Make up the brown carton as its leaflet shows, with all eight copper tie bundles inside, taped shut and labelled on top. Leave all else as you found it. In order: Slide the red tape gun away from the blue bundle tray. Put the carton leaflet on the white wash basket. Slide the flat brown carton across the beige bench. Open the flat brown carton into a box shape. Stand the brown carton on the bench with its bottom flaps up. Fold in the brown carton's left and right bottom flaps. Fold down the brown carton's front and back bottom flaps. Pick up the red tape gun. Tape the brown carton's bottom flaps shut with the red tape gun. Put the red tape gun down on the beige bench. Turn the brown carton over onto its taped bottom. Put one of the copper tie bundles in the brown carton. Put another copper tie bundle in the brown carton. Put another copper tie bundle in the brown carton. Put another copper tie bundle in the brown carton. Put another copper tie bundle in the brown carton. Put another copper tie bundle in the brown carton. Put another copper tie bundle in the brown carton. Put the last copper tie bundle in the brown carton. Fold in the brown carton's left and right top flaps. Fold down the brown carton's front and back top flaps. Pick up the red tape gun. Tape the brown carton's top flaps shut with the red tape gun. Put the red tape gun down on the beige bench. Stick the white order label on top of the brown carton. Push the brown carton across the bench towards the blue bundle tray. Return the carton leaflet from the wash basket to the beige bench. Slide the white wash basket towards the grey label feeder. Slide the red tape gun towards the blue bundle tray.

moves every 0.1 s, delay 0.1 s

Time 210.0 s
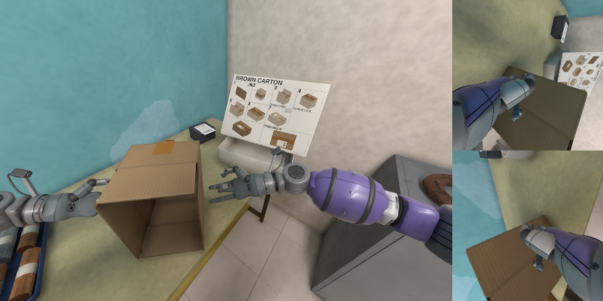C537 R492582319410468469457580542000t554591567i527643597m506533582r482645597e604568277 L427583309596474493475423442000t555409568i527357597m506467583r482354597e383567225

R502502477539497508500 L506503478538500505500e506514473
R501503478538497507500 L507504479538500505500e513526475
R499502481531498506500 L508504482532500504500e516528480
R494502488519499504500 L510503489519500502500
R489500494509499502500 L512501497509500500500
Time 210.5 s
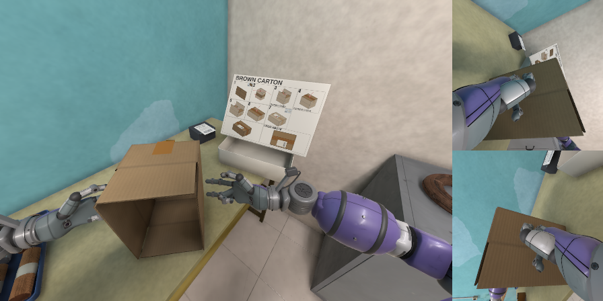C537 R493583308415482451448539576000t554591567i527643597m506533582r482645597e605578266 L430584299598489482479465409000t555409568i527357597m506467583r482354596e387575212

R486500498 L514500501
R488500499 L513500502
R492500497i500499502 Lr499497496
R495500496i499496506r500497503 Li500503504r498497495
Ri499496506r499496504 L505501498i500505507r497497495
